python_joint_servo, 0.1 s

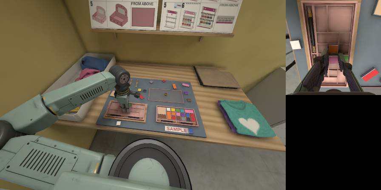R joints -93 100 84 133 79 87 49, 542 149 847, 0 0 -100, 100 1 0, 23. Torso joints 618. Base. Camera 233 10 1344, 64 8 -76, 13 -99 0
arm.servo_j([-1.617, 1.743, 1.471, 2.313, 1.375, 1.526, 0.859])
arm.gripper.move(0.023)
torso.move(0.618)
base.move(0.000, 0.000, 0.000)

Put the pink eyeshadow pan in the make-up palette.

arm.gripper.move(0.000)
